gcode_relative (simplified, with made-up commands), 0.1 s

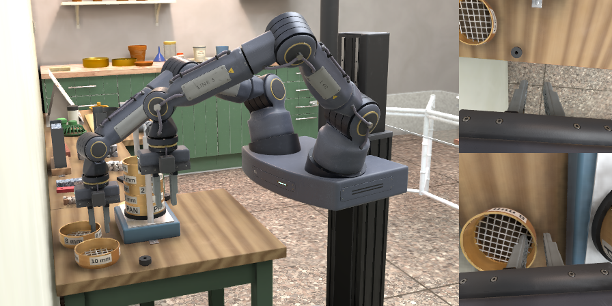R 649 -108 28, 0 0 -100, -98 21 0, 24. L 562 138 163, 0 0 -100, -98 21 0, 24. Base. Camera 1042 1254 589, -49 -84 -25, -86 51 -2

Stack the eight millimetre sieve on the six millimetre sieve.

T1 G91 G1 X0.3 Y-0.6 Z-0.5 A-0.1 B0.1 C0.5 S0.0
